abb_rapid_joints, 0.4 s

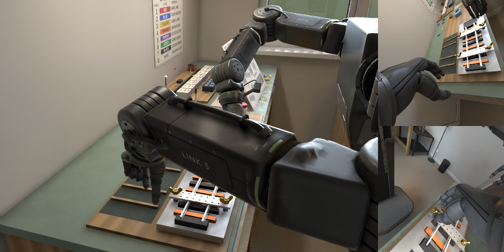R joints 98 38 -115 119 117 -43 -41, 343 -33 107, -13 -5 -99, -27 96 -1, 22, tips 13 22 105, 18 57 106, 3 57 105, -10 57 102, -23 59 92. L joints 91 82 -93 113 107 -55 -30, 453 304 173, 0 0 -100, -58 82 0, 36, tips 12 -15 105, 20 -63 105, 6 -64 105, -9 -34 55, -18 -33 50. Torso joints 751. Base. Camera 248 750 514, 27 -87 -41, -96 -30 0
T_ROB_R: MoveAbsJ [98.2,38.2,-114.8,119.1,117.5,-42.8,-41.3], vmax, fine, tool0;
T_ROB_R: g_MoveTo 21.8;
T_ROB_R: Set_thumb [12.9,22.4,104.7];
T_ROB_R: Set_index [17.6,56.9,105.6];
T_ROB_R: Set_middle [3.1,56.6,105.2];
T_ROB_R: Set_ring [-10.4,57.5,102.4];
T_ROB_R: Set_little [-23.4,58.7,92.1];
T_ROB_L: MoveAbsJ [91.0,82.5,-92.9,112.9,106.9,-55.1,-30.2], vmax, fine, tool0;
T_ROB_L: g_MoveTo 36.3;
T_ROB_L: Set_thumb [12.2,-14.9,104.7];
T_ROB_L: Set_index [20.2,-63.4,104.8];
T_ROB_L: Set_middle [5.7,-64.1,104.8];
T_ROB_L: Set_ring [-8.7,-34.0,55.4];
T_ROB_L: Set_little [-18.5,-32.6,49.7];
Set_torso [750.9];
Set_base [0.0,0.0,0.0];

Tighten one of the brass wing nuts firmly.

T_ROB_R: MoveAbsJ [94.2,34.8,-115.0,117.0,115.6,-40.9,-42.7], vmax, fine, tool0;
T_ROB_R: g_MoveTo 21.9;
T_ROB_R: Set_thumb [13.5,21.9,104.5];
T_ROB_R: Set_ring [-10.4,58.0,102.4];
T_ROB_R: Set_little [-23.4,58.6,92.1];
T_ROB_L: MoveAbsJ [91.0,82.5,-92.9,113.0,106.7,-55.1,-30.1], vmax, fine, tool0;
T_ROB_L: g_MoveTo 36.4;
T_ROB_L: Set_thumb [11.5,-15.7,104.0];
T_ROB_L: Set_index [20.1,-63.9,104.8];
T_ROB_L: Set_middle [5.7,-64.2,104.8];
T_ROB_L: Set_ring [-8.7,-34.1,55.4];
T_ROB_L: Set_little [-18.2,-32.6,49.7];
Set_base [0.0,0.1,0.0];
